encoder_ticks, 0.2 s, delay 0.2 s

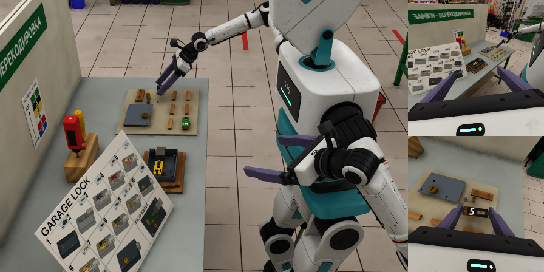R joints 58 97 -79 96 -90 27 2, 483 -587 53, 66 -3 -75, -4 -100 0, 77. L joints -28 51 80 143 -49 81 -10, 274 247 319, 53 -74 -41, -78 -62 13, 128. Torso joints 388. Base. Camera 573 1113 1043, -13 -80 -59, -99 16 0
2705,3154,1146,3136,1029,2360,2069,77,1725,2626,2954,3675,1489,2973,1931,128,388,0,0,2048

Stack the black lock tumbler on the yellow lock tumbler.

2705,3159,1196,3332,737,2454,2431,67,1725,2626,2954,3676,1489,2973,1930,128,388,0,0,2048
